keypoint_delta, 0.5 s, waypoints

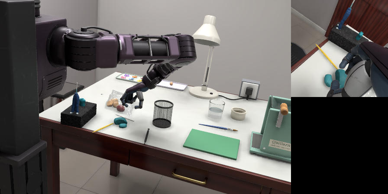R -18 494 1151, -9 96 -25, -97 -3 24, 16, tips 14 18 90, 14 57 92, 5 36 62, -8 34 56, -18 33 50. Camera 585, 3 36 93, 100 -8 0

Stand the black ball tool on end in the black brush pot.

R594542431516507564525509555t500503500i500500500m500500500r500500499l500500500
